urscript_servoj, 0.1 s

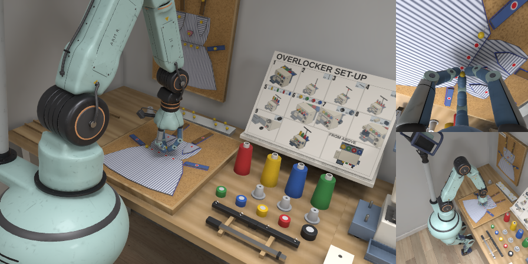R joints 7 17 136 11 18 -16, 315 -32 37, 1 4 -100, 100 -3 1, 8, tips 0 -12 146, 12 8 145, -9 5 146. Torso joints 262. Base. Camera -525 -574 668, 78 40 -49, 50 -86 9
servoj([0.1243, 0.3046, 2.3679, 0.1969, 0.3186, -0.2755])
rq_move(240)
set_thumb([0.000, -0.012, 0.146])
set_index([0.012, 0.008, 0.145])
set_middle([-0.009, 0.005, 0.146])
set_torso([0.262])
set_base([0.000, 0.000, 0.0000])

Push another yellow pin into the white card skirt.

servoj([0.1246, 0.2869, 2.3505, 0.1906, 0.3527, -0.2677])
rq_move(255)
set_thumb([0.000, -0.005, 0.143])
set_index([0.003, 0.001, 0.141])
set_middle([0.001, 0.000, 0.141])
